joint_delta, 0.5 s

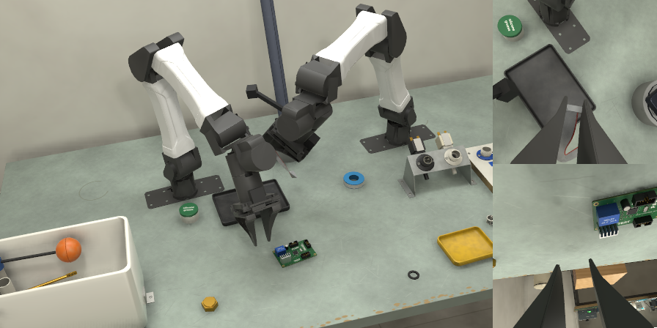R joints 25 -11 132 23 101 16, 359 -184 68, 61 7 -79, -10 99 1, 28. L joints 57 22 77 73 55 104, 168 -114 182, -43 -40 -81, -70 72 2, 16. Camera 1253 -405 984, -77 18 -61, 28 96 -8

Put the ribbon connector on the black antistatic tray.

R311408515559390340500 L543662406409506511490
